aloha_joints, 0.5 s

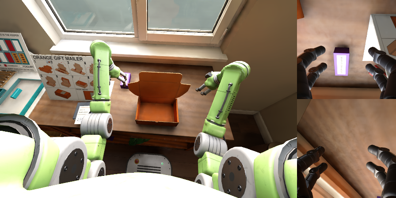R joints 16 -16 67 77 53 -126 -115, 555 -300 153, 47 1 -88, -73 56 -39, 80, tips 18 -48 146, 18 48 147, -18 48 146, -18 -48 147. L joints 6 -9 80 51 59 -146 -36, 541 240 144, 16 0 -99, -1 100 0, 79, tips 19 48 147, 18 -47 147, -18 -47 147, -18 48 147. Torso joints 729. Base. Head 4 59. Camera 99 5 700, 51 4 -86, 8 -100 0
[0.098, -0.165, 1.394, 0.883, 1.038, -2.552, -0.626, 0.63, 0.019, 0.048, 0.147, 0.018, -0.047, 0.147, -0.018, -0.047, 0.147, -0.018, 0.048, 0.147, 0.286, -0.272, 1.163, 1.342, 0.918, -2.196, -2.003, 0.63, 0.018, -0.048, 0.146, 0.018, 0.048, 0.147, -0.018, 0.048, 0.146, -0.018, -0.048, 0.147, 0.729, 0.000, 0.000, 0.000, 0.078, 1.028]

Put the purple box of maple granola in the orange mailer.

[0.053, 0.339, 0.965, 0.661, 0.845, -2.297, -0.783, 0.63, 0.019, 0.048, 0.147, 0.018, -0.048, 0.147, -0.018, -0.047, 0.147, -0.018, 0.048, 0.147, 0.287, -0.277, 1.167, 1.347, 0.921, -2.199, -2.002, 0.63, 0.018, -0.048, 0.146, 0.018, 0.048, 0.147, -0.018, 0.048, 0.146, -0.018, -0.048, 0.147, 0.729, 0.000, 0.000, 0.000, 0.078, 1.026]
